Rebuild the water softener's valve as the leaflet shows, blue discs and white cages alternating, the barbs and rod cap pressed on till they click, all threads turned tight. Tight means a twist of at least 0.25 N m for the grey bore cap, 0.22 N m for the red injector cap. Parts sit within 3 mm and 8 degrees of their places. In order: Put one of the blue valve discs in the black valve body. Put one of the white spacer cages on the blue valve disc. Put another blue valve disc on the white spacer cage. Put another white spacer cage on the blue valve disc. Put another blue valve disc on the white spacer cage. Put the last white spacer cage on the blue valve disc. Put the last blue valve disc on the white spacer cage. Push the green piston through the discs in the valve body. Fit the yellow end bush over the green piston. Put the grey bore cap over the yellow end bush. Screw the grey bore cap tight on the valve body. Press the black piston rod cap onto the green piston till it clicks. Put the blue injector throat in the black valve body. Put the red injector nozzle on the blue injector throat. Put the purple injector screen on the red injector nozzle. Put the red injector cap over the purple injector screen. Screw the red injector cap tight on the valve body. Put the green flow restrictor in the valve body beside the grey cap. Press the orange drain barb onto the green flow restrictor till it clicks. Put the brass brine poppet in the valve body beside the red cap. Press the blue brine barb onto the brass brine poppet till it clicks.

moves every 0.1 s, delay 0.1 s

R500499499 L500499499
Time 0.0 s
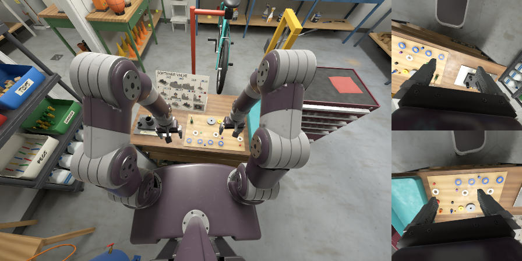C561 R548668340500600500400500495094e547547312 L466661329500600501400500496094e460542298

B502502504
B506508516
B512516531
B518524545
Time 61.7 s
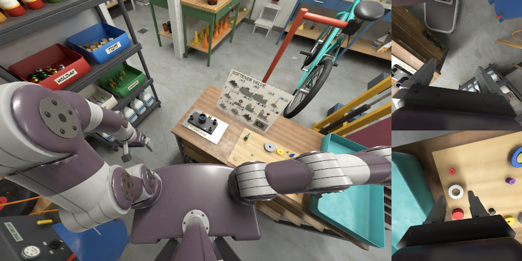C561 R654702275500600500415500552052e621584273 L435645305500600501400500496094e449531268

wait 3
R499503499
R499507498
R498511497
R498513497
R498511498
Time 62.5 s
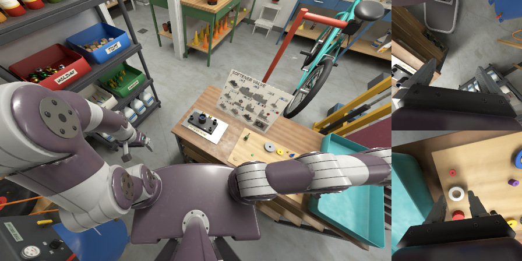C561 R654705274500600500415500552052e621587272 L435645305500600501400500496094e449531268

R499508499
hold
R499500500
R498499500500500499483
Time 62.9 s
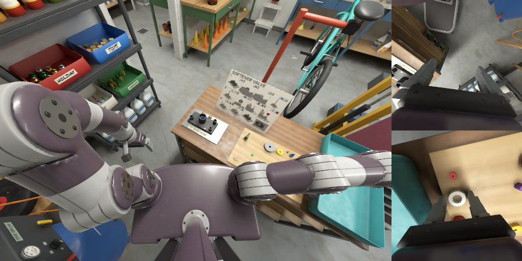C561 R654709274500600500415499552052e622590272 L435645305500600501400500496094e449531268

hold
hold
hold
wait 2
R499493501
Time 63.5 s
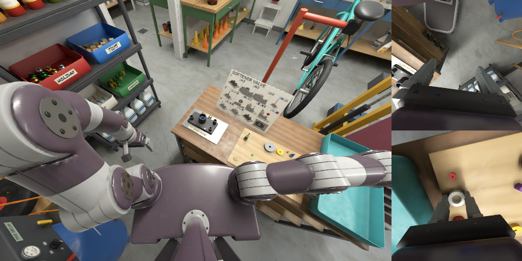C561 R654709274500600500415500552037e622590272 L435645305500600501400500496094e449531268

R496487503
R489483508
R479482514
R468483523
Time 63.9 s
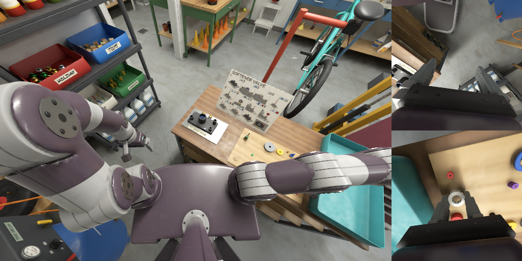C561 R652705276501600500415500553037e620585273 L435645305500600501400500496094e449531268

R459485531
R454486535
R452485536500500501500
R451485536
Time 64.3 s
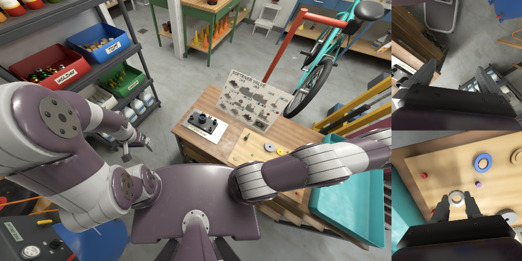C561 R636698287501600500415501552037e614575283 L435645305500600501400500496094e449531268

R451486537
R451487537
R451486536
R452486536
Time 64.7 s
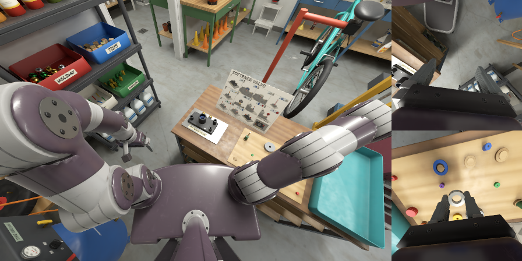C561 R613692305501600500415500552037e600565301 L435645305500600501400500496094e449531267

R452485537
R453485538
R453485539
R453486540e455489526 Le500501500
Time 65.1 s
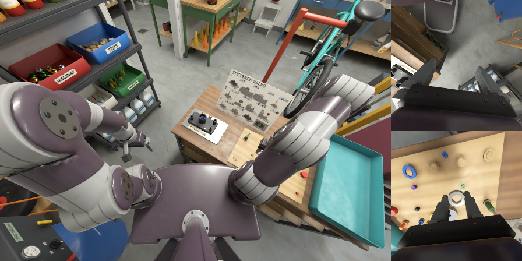C561 R592687320501600501415500553037e583560315 L435645305500600501400500496094e449531267

R453488540e452491520
R453489540e472496506 Le499499502
R452491540
R450492540
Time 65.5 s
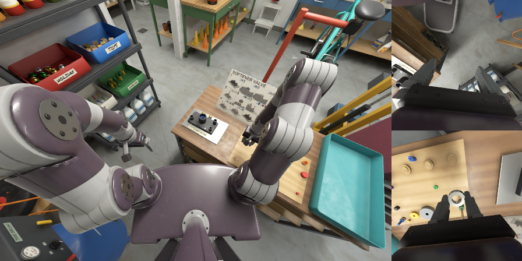C561 R574683334500600501415500553037e569557320 L435645305500600500400500496094e449531267

R450494539
R449495538500500501500
R449495538
R450494538
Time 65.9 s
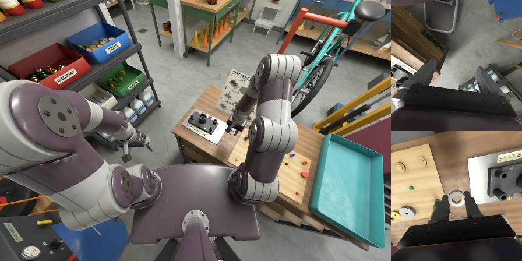C561 R551680352501600500415501553037e547559327 L436645305500600500400500496094e450531267

R450494538
R450495538
R450495538
R453495536
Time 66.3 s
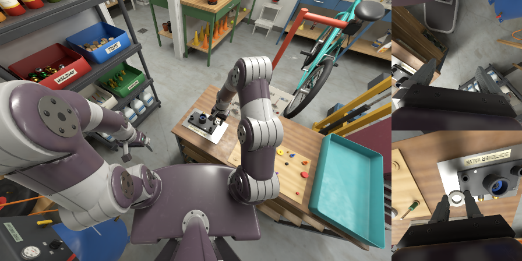C561 R532678366501600500415501553037e537562330 L436645305500600501400500496094e450531267

R457496532
R467501524500499502500
R477507517
R488511509501500501500
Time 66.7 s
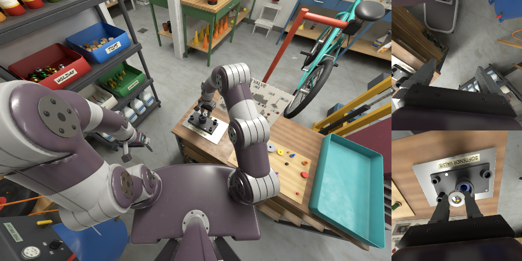C561 R515677379501600499415501552037e527570333 L436646305500600501400500496094e450531267

R495512503
R499508501
hold
hold
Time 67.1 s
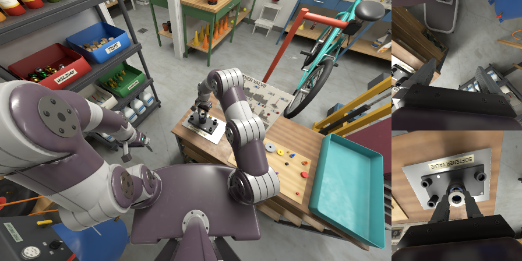C561 R511682382500600500415501552037e525576335 L436645304500600501400500496094e450531267

R501499499
hold
hold
R501499498
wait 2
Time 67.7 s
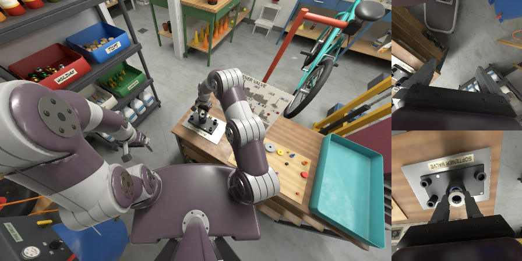C561 R511682382500600500415500552037e525576335 L436645305500600500400500496094e450531267

R501499499
hold
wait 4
R501504499
R501509498
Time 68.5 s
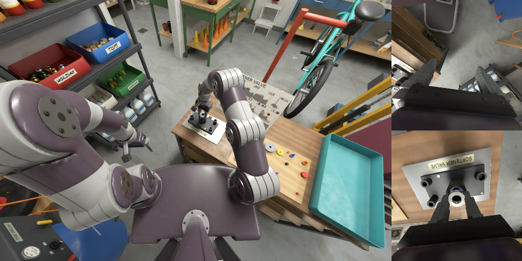C561 R511682382500600500415500552037e525576335 L436645305500600500400500496094e450531267

R501511498
R500509499
hold
hold
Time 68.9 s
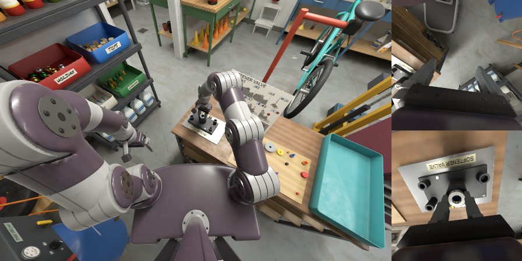C561 R511686382500600500415500552037e525579336 L436645305500600500400500496094e450531267

R501499499
hold
R501499499500500500512
hold
hold
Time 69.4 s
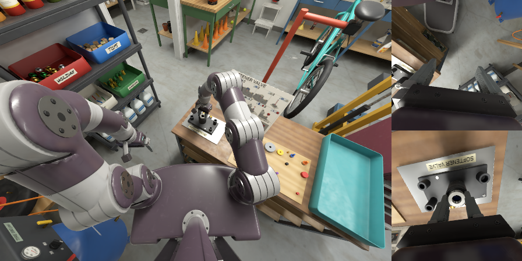C561 R512686382500600500415500552049e525579336 L436645305500600500400500496094e450531267

hold
hold
hold
R500493499
R501487498500500500503
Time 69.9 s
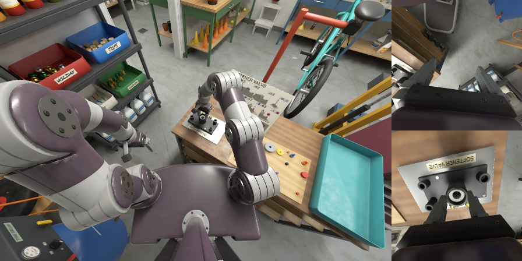C561 R512686382500600500415500552049e525578336 L436645305500600500400500496094e450531267

R504484496
R508485492
R514490486
R522495479
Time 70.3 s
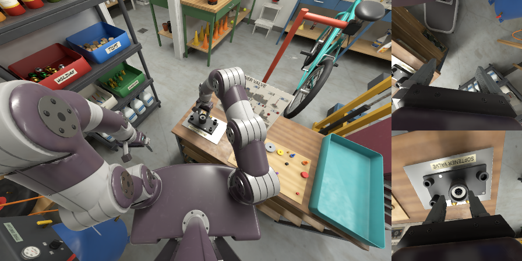C561 R513681380500600500415500552052e526573334 L436646304500600500400500496094e450531267

R532498469
R539499462
R543499457
R545500456
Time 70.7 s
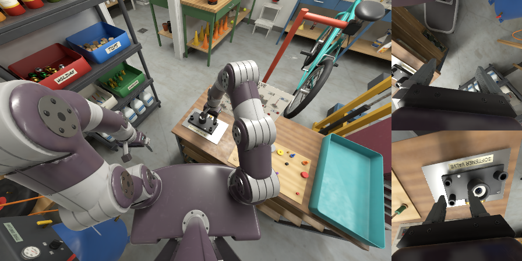C561 R525680369500600500415499552052e533565330 L436646305500600500400500496094e450531267

R546501455
R545501455
R545501455
R545501456
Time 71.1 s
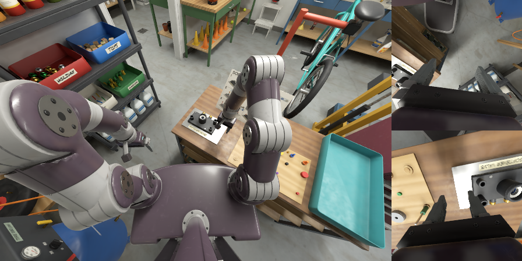C561 R547680348499600500415499552052e549557324 L436645305500600500400500496094e449531268

R545502455
R545504455e540498491 Le500501500
R544506455
R543509456
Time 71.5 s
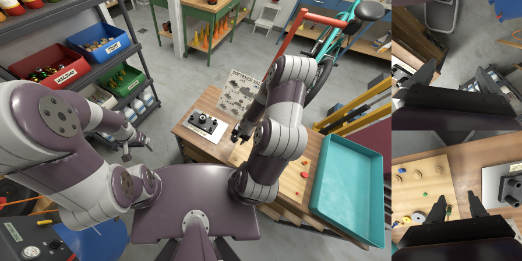C561 R566682330500600500415500552052e566556320 L436646305500600500400500496094e449531268

R543510456500500500500
R544509458
R544509458
R543510457
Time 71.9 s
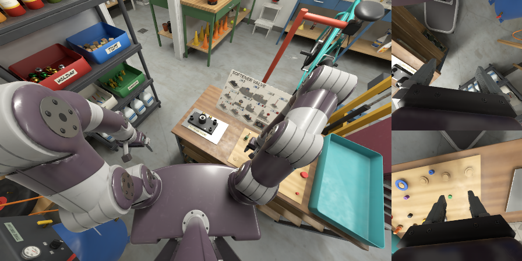C561 R583686314499600501415499552052e582559312 L435646305500600500400500496094e449531267

R543511457
R543511458
R542510460
R538510463
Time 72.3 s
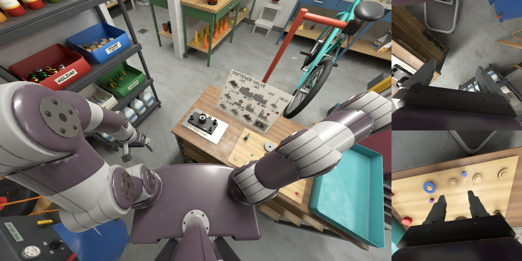C561 R604691293499600501415499552052e604565290 L435646305500600501400500496094e449531268

R530513471
R521515481
R511515490
R505514496
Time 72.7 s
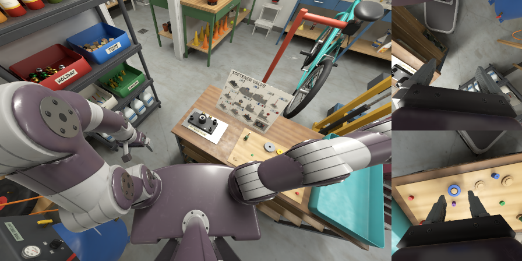C561 R615696283499600500415499552052e610569282 L435646305500600501400500496094e449531268

R501508499
hold
hold
hold
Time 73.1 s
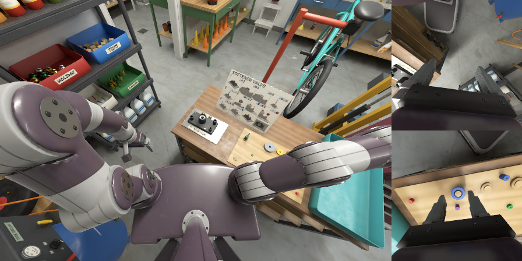C561 R616700281500600500415500552052e612573281 L435646305500600501400500496094e449531268

hold
R499500501
R498500501
hold
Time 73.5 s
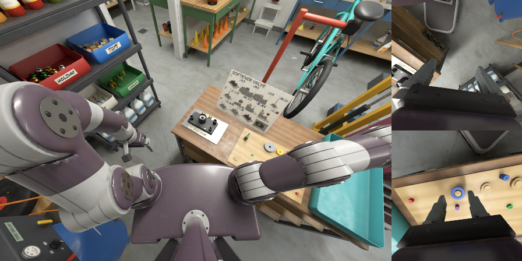C561 R616700282500600500415500552052e612573282 L435646305500600501400500496094e449531268

hold
hold
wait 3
R499503501
R499507501
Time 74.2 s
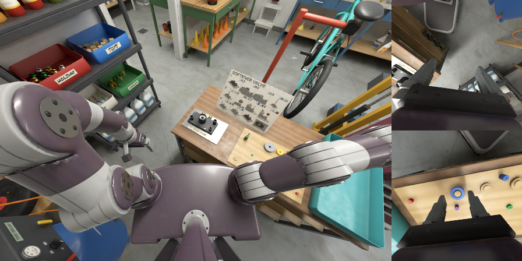C561 R616701282500600500415500552052e613574282 L435646305500600501400500496094e449531268

R500512502
R500515502
R499513502
R499509501
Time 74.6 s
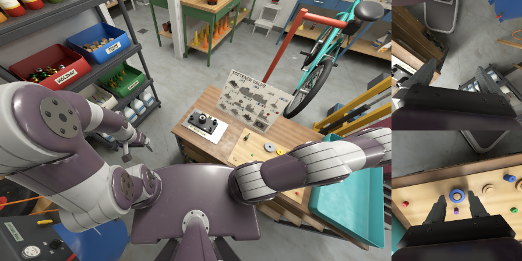C561 R616706283500600500415500552052e614580283 L435646305500600501400500496094e449531268

R499504500
hold
hold
R499499500500500500483
hold
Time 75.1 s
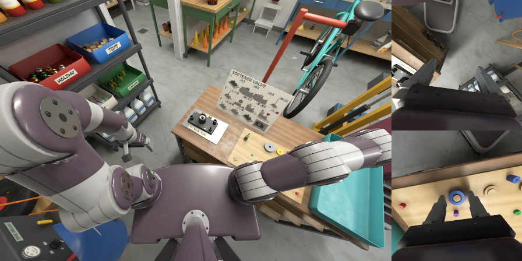C561 R616708283500600500415500552052e615581283 L435646305500600501400500496094e449531268

hold
hold
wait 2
R499492500
R498485501
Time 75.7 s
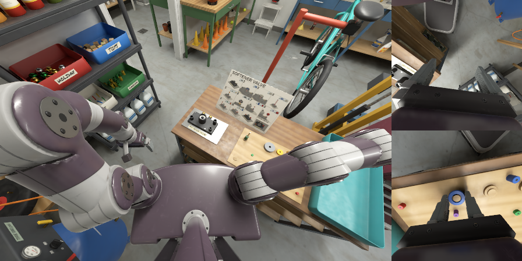C561 R616708283500600500415500552039e614580283 L435646305500600501400500496094e449531268

R493480506
R485478512
R474480523
R465484533
